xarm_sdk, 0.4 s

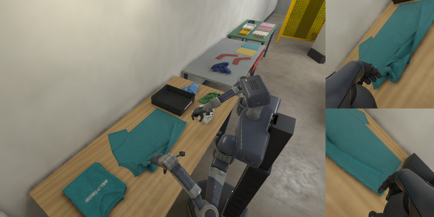R 398 -181 955, 0 0 -100, 98 18 0, 26, tips 15 19 124, 15 75 126, 7 44 74, -10 40 66, -21 39 59. L 376 368 1003, 0 0 -100, -91 42 0, 73, tips 14 -3 124, 21 -90 126, 4 -90 125, -12 -91 122, -28 -92 108. Base. Camera 12 873 1987, 44 -63 -64, -82 -57 0
right.set_servo_cartesian([398.5, -180.5, 955.0, 179.7, 0.0, 100.3])
right.set_gripper_position(228)
right.move_thumb(15.0, 18.7, 124.4)
right.move_index(15.1, 74.9, 125.7)
right.move_middle(6.6, 43.9, 73.9)
right.move_ring(-9.6, 40.3, 65.9)
right.move_little(-21.2, 39.3, 59.5)
left.set_servo_cartesian([376.4, 368.4, 1003.3, 179.9, 0.2, -114.9])
left.set_gripper_position(644)
left.move_thumb(14.5, -2.6, 124.3)
left.move_index(21.1, -90.1, 125.6)
left.move_middle(3.7, -90.5, 125.2)
left.move_ring(-12.3, -91.1, 121.9)
left.move_little(-27.5, -92.5, 108.1)
base.move(0.0, 0.0, 0.0)

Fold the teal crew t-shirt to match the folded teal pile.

right.set_servo_cartesian([404.4, -180.6, 952.4, 180.0, -0.1, 100.3])
right.move_thumb(15.6, 18.7, 124.4)
right.move_middle(6.5, 43.9, 73.8)
right.move_little(-21.0, 39.3, 59.6)
left.set_servo_cartesian([382.6, 368.2, 1000.9, 179.6, 0.0, -114.9])
left.move_thumb(14.6, -2.6, 124.3)
left.move_index(21.0, -90.3, 125.6)
left.move_middle(3.8, -90.6, 125.2)
left.move_ring(-12.3, -91.3, 121.9)
left.move_little(-27.5, -92.9, 108.3)
base.move(1.2, -0.2, 0.0)
